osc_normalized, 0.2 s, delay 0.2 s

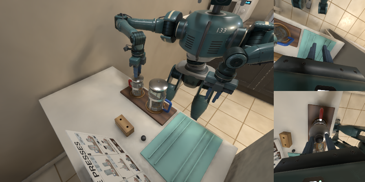R 357 -264 987, 0 0 -100, -99 -13 0, 37. L 348 141 1000, -1 0 -100, 4 100 0, 22. Base. Camera 873 79 1424, -60 -41 -68, -56 83 0

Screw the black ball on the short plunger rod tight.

[0.000, 0.000, 0.000, -0.001, 0.002, 0.712, 0.32, 0.000, 0.000, 0.000, 0.000, 0.000, 0.000, 0.60, 0.000, 0.000, 0.000]
